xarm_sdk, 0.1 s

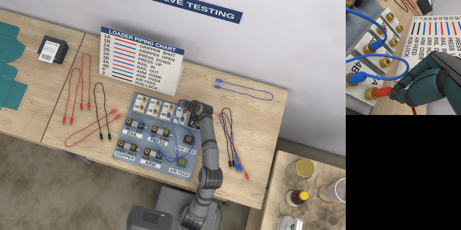R 563 189 100, 20 -5 -98, 26 97 0, 0, tips 14 31 105, 14 43 106, 6 37 56. Base. Camera -40 99 1957, 28 7 -96, 29 -96 2
arm.set_servo_cartesian([563.4, 188.9, 99.5, 179.8, 11.9, 165.0])
arm.set_gripper_position(0)
arm.move_thumb(13.8, 30.7, 104.9)
arm.move_index(13.9, 43.2, 105.5)
arm.move_middle(5.5, 36.8, 55.9)
base.move(0.0, 0.0, 0.0)

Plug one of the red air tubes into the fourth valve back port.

arm.set_servo_cartesian([564.0, 187.6, 95.8, 180.0, 5.0, 165.0])
arm.move_thumb(13.1, 39.3, 102.2)
arm.move_index(15.4, 34.7, 102.6)
arm.move_middle(5.5, 37.3, 56.5)
base.move(0.0, -0.1, 0.0)
